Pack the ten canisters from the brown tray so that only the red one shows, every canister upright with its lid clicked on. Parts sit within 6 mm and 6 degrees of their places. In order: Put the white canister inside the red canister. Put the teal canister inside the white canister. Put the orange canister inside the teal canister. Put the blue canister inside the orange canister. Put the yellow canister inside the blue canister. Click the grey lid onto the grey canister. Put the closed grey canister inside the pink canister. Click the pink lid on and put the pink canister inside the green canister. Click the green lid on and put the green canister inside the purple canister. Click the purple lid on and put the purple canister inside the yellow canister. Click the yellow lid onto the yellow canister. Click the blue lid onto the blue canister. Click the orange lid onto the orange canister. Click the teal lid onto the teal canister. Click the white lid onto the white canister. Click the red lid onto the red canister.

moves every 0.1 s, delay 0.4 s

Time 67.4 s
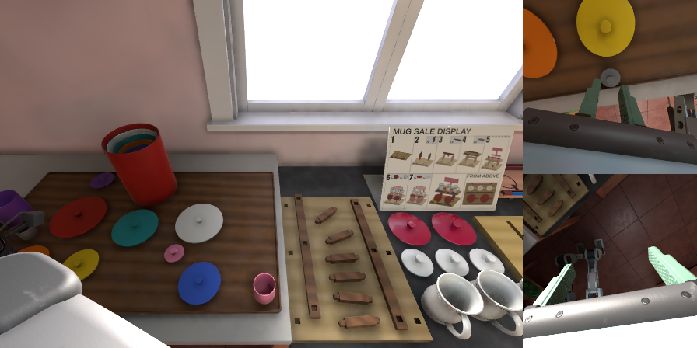C543 R585560244500600500592500460110e619501175 L388625296500600500591500459027e352556230 E524543

L500506500
hold
hold
L500500499500500500483
hold
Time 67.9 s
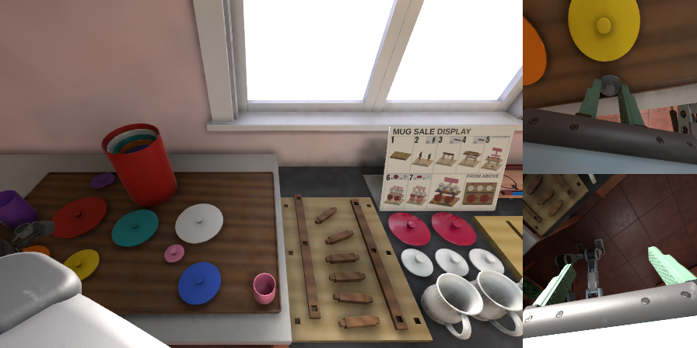C543 R586560245500600500592500460110e619501175 L388633296500600500591500459027e352558231 E524543

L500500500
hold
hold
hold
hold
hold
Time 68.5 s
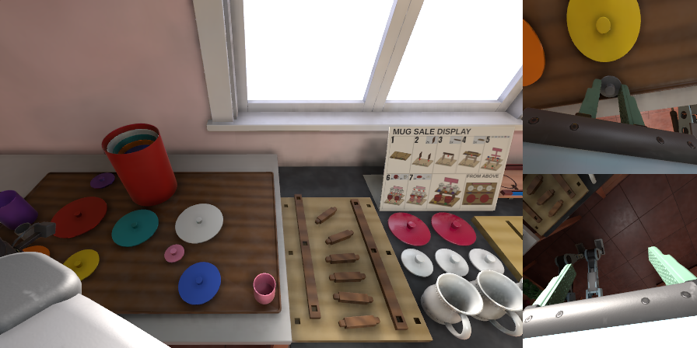C543 R586560245500600500592500460110e619501175 L388633296500600500591500459027e352558231 E524543

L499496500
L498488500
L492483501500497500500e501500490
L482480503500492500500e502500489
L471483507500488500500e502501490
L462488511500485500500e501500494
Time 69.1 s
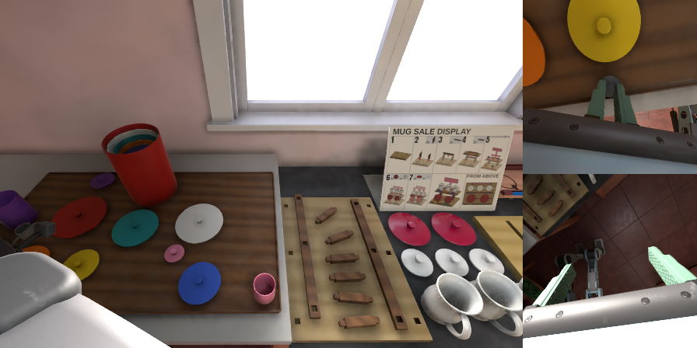C543 R586560245500600500592500460110e619501175 L388633296500600500591500459014e352558231 E524543

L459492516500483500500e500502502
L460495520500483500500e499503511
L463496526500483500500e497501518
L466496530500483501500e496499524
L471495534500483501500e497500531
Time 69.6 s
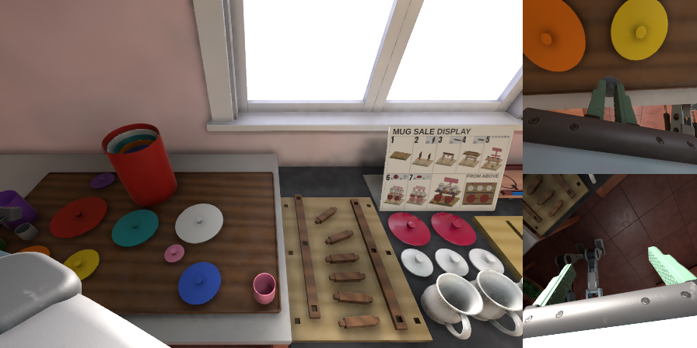C543 R586560245500600500592500460110e619501175 L376624299500600500597500475014e353557227 E524543

L475495537501483500500e498499534
L480496539501483500500e498494536
L484496538500484501500e500494538
L489496533500487501500
L493497526501490500500
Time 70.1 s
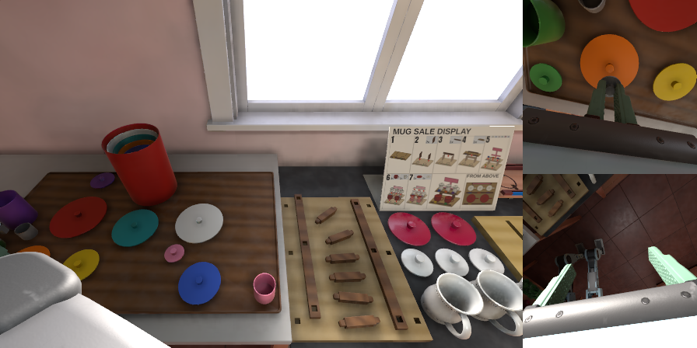C543 R586560245500600500592500460110e619501175 L357621314500600500600500507014e352558238 E524544

L496499515500494500500
L499499507500497500500
hold
hold
hold
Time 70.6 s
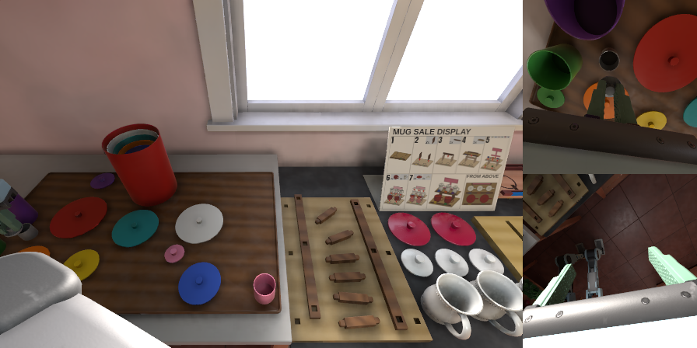C543 R586560245500600500592500460110e619501175 L349620332500600500594500533014e352555256 E524543

hold
L499501499
hold
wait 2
L495502505
L491503509
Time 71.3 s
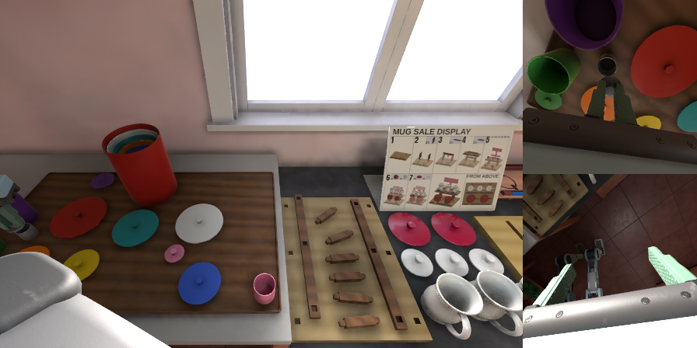C543 R586560245500600500592500460110e619501175 L349619334500600500593500536014e352554258 E524543

L491506509
L494508507
L497508503
L499508501
L499509500
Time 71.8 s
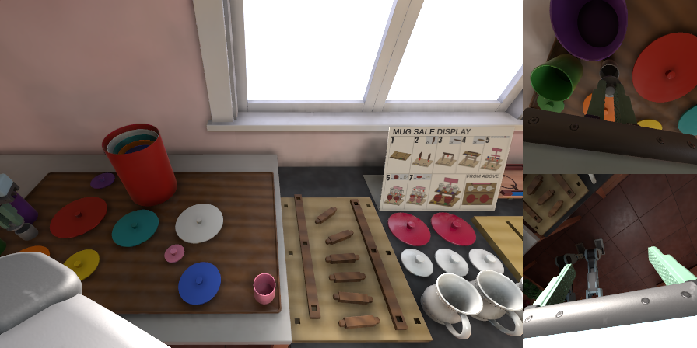C543 R586560245500600500592500460110e619501175 L346621336501600500593500536014e353553260 E524543

L500510500
L500509500
L500509500
L500510500
L500513500
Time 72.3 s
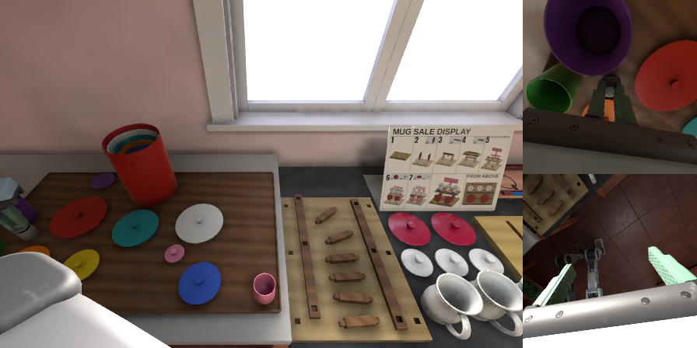C543 R586560245500600500592500460110e619501175 L345625337500600500593500536014e353552263 E524543

L500516500
L500520499e501496504
Le500496505
hold
hold
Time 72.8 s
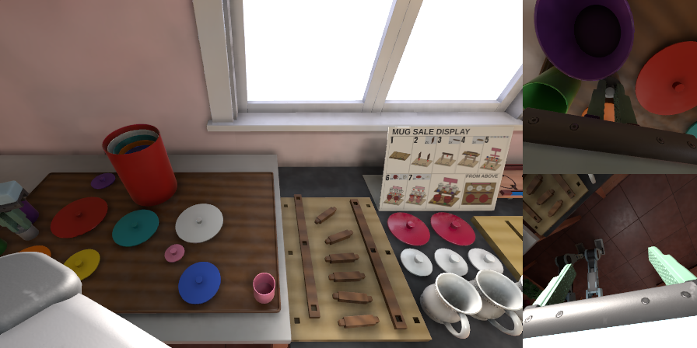C543 R585560245500600500592500460110e619501176 L344628338500600500593500536014e353552265 E524543

hold
L500514499500500499510
L500508499500500499508
L498504499
L498500499501500501500
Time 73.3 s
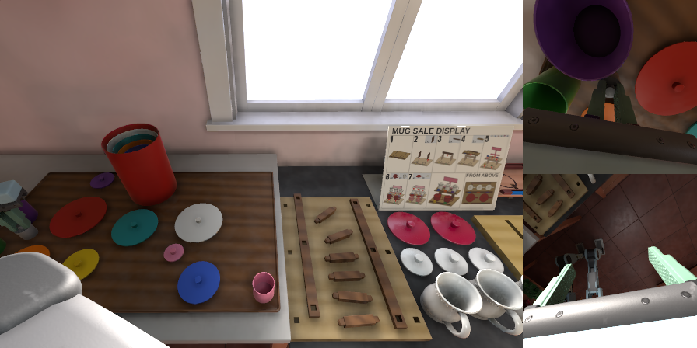C543 R585560245500600501592500460110e619501175 L344627338499600501593500536014e352550266 E524544

L498499499507500503500
L499498500514500505500
L499497501518500507500e496512463
L499496502519500507500
L500497502518500507500
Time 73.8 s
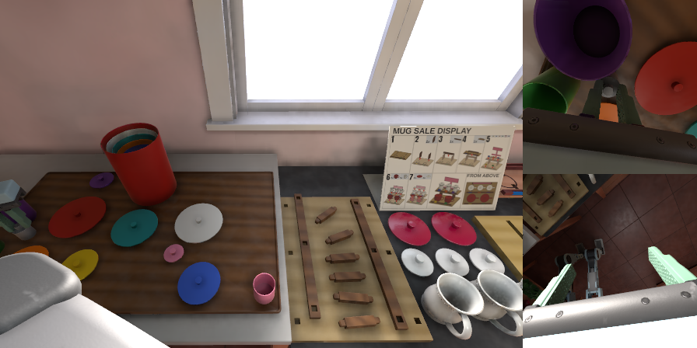C543 R585559244500600500592500460110e619501174 L345626337499600502593500536022e353550263 E524543

L499498501517500507500
L499497501518500507500
L499497501517500506500
L500498501510500503500
L501500501504500501500
